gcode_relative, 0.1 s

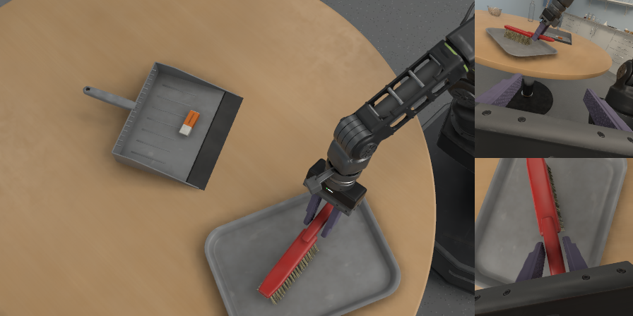R 500 -388 807, 41 -10 -91, -25 -97 0, 33. L 387 54 851, 0 -96 -27, -100 -1 4, 110. Camera 985 -222 2346, -33 -23 -92, -41 91 -8

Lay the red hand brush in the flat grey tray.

T1 G91 G1 X0.0 Y0.0 Z0.0 A0.0 B0.0 C0.0 S47.6
